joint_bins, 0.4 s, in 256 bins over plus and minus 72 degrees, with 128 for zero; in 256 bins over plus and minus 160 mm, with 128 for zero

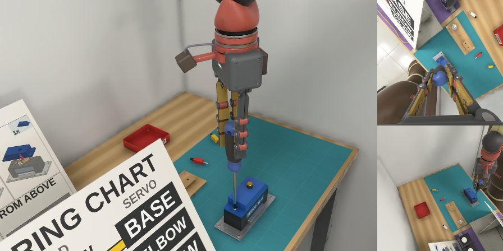R joints -9 4 32 106 0 38 139, 492 77 216, -1 0 -100, 76 -65 -1, 32. Torso joints 269. Camera 238 565 613, 49 -68 -55, -83 -56 -5

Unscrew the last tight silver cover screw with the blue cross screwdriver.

128 128 128 128 128 127 62 43 128
